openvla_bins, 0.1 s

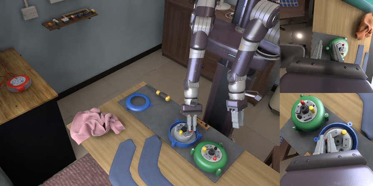R 261 177 1146, 3 100 9, -100 3 -2, 12. L 453 144 1051, 11 98 19, -75 21 -63, 29. Base. Camera 976, 0 -75 -67

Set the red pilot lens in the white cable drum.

128 130 130 128 128 128 19 128 128 128 128 128 128 80 128 128 128
